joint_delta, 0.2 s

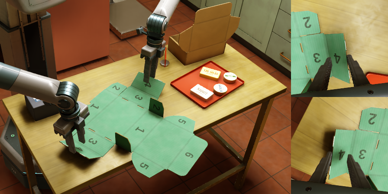R joints 81 42 -101 83 -89 69 -151, 661 -279 62, -2 11 -99, -21 97 11, 41. L joints 77 44 -98 109 76 -71 79, 558 199 62, 2 -11 -99, -21 97 -11, 41. Torso joints 768. Base. Camera 1473 -833 1148, -50 56 -66, 71 70 6

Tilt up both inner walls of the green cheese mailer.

R514491507527507512532499 L514476514501515486520499 B500500500
